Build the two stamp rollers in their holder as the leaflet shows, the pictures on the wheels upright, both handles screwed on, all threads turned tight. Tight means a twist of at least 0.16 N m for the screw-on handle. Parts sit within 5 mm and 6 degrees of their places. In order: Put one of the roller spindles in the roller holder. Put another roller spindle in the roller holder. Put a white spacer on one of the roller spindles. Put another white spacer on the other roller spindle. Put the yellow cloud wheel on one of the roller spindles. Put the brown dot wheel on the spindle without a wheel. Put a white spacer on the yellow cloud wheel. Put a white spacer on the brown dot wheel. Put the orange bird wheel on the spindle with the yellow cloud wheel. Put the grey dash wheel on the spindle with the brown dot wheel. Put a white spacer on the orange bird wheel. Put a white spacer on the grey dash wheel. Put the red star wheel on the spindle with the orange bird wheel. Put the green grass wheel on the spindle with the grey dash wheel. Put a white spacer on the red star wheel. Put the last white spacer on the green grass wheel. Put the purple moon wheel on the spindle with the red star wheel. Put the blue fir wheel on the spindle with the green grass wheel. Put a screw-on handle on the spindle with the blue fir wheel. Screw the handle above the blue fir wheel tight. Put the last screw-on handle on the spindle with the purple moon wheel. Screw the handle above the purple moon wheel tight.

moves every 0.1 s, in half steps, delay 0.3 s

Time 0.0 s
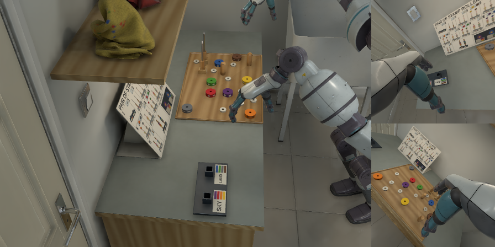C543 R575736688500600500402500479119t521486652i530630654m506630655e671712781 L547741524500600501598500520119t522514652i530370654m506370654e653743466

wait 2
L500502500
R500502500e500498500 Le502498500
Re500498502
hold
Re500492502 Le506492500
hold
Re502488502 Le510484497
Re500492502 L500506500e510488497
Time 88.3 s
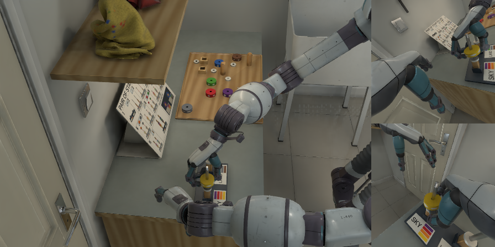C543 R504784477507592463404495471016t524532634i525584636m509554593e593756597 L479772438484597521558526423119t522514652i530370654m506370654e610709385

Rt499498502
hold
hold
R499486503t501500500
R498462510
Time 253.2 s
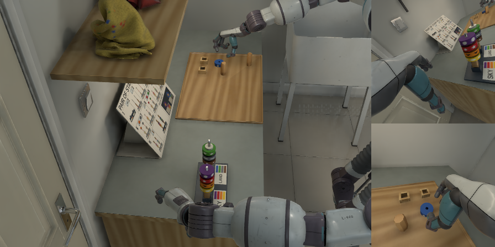C543 R533792704471593477429495570034t523520639i523596641m509555592e678707704 L480773437485597521558526423119t522514652i530370654m506370654e610709385

R479536487
R476552484e476546484
R481552491
R489544494
R497534497
hold
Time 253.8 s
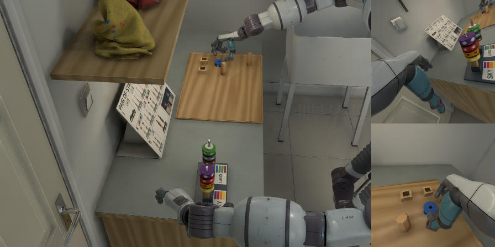C543 R530798702471593476429495570034t523520639i523596641m509555592e674713702 L480773437485597521558526423119t522514652i530370654m506370654e610709385

hold
R500502500
hold
R500502500t500502497i501498497
Rt501505494i502495494
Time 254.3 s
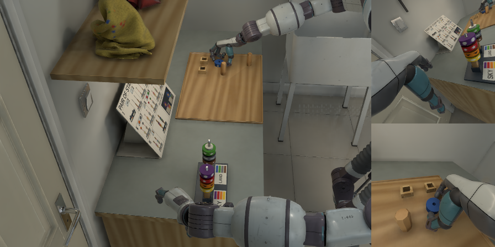C543 R528805701471593477429495570034t523520639i523596641m509555592e672718700 L480773437485597521558526423119t522514652i530370654m506370654e610709385

R500502500i501495495
Ri501496498
R500500500t500502499i500496500
Rt500502500i501495500
Rt500499502i500499499
Rt500502501i501497498m500500498
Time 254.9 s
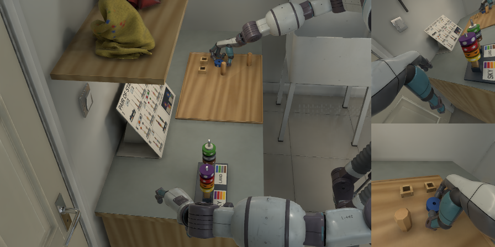C543 R529805701471593477429495570027t524525633i525591635m509555592e672718700 L480773437485597521558526423119t522514652i530370654m506370654e610709385

Rt500506500i501494497m500499496
Rt500508499i501493498
Rt501510496i501491498m500500496
Rm500500496
Rm500500496
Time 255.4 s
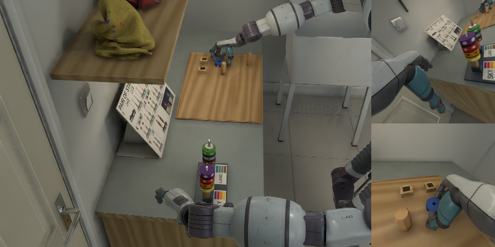C543 R529805701471593477429495570025t524525635i525588634m509554591e672718700 L480773437485597521558526423119t522514652i530370654m506370654e610709385

Rm500500496
Ri501491498m500500496
hold
R500498500m500500496
R500486500
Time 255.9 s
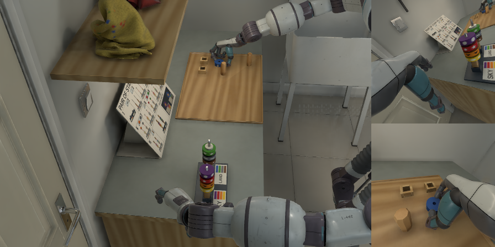C543 R528805701471593477429495570024t524527634i525588635m509554584e672719700 L480773437485597521558526423119t522514652i530370654m506370654e610709385

R500468500
R499442492m500502499
R496424476498496501500
R493418440500488500500
R488420408499480498500
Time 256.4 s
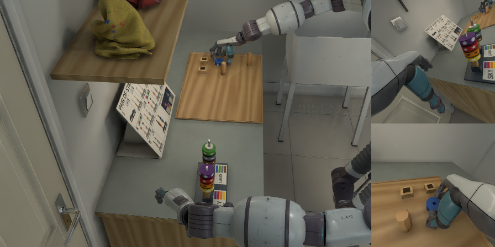C543 R528803701471593477429495570024t524527634i525588635m509554579e673717701 L480773437485597521558526423119t522514652i530370654m506370654e610709385

R483428381499476498500e484482504
R482434373500476500500
R482446369500476500500
R482456367497474499500
R481460365497472499500
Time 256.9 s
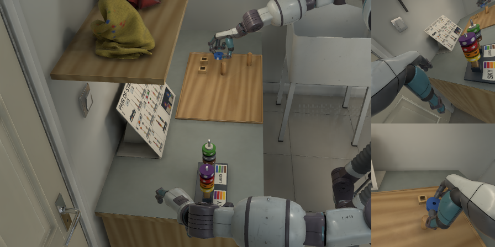C543 R526783684473593474422495562025t524527634i525588635m509556579e673710703 L480773437485597521558526423119t522514652i530370654m506370654e610709385

R480466363498472501500
R481474361498474501500e445538477
R481478361499474498500e439540473
R481480361499474498500e432542467
R480480359498474501500e430546462
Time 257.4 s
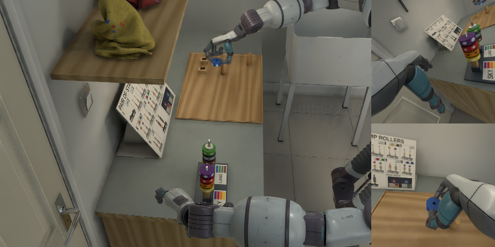C543 R522772650480593468410495543025t524527634i525588635m509556579e664716700 L480773437485597521558526423119t522514652i530370654m506370654e610709385

R480482359498476501500e428546456
R480482359500476500500e423542450
R481480361500476500500e420536447
R481484361500476500500e417536441
R481484361498476501500e416534437
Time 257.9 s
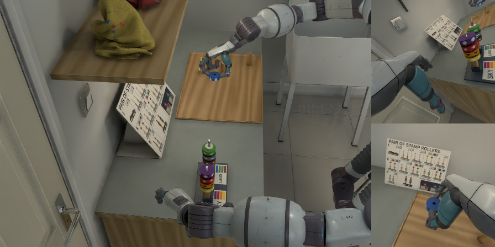C543 R518767614488593464403495522025t524527634i525588635m509556579e647727691 L480773437485597521558526423119t522514652i530370654m506370654e610709385

R479478359498476501500e413526432
R481482361500476500500e414522427
R480482359500474500500e414518423
R482484358498476501500e414514419
R480482359498476501500
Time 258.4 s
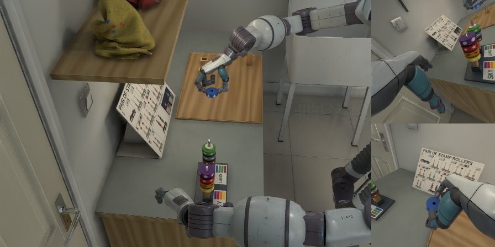C543 R513762578495593462400495501025t524527634i525588635m509556579e626736676 L480773437485597521558526423119t522514652i530370654m506370654e610709385

R481482361500476500500
R481480361500476500500
R484482366498478501500
R484484377498480501500e438490413
R487486406499484503500e454486435
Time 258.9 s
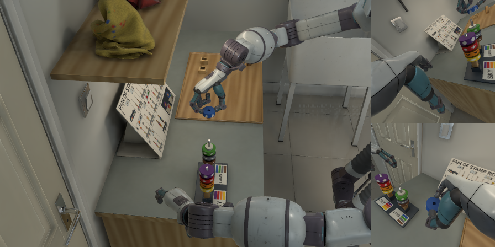C543 R509758542504593462402496479025t524527634i525588635m509556579e604739654 L480773437485597521558526423119t522514652i530370654m506370654e610709385

R492490438499490503500
R497498473498496501500
R500500494
R499498503500500500500
hold
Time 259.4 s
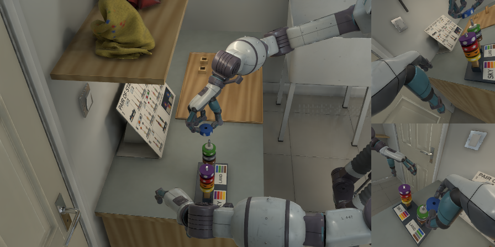C543 R505754514510593464407495464025t524527634i525588635m509556579e590736635 L480773437485597521558526423119t522514652i530370654m506370654e610709385

hold
R500502500
hold
hold
hold
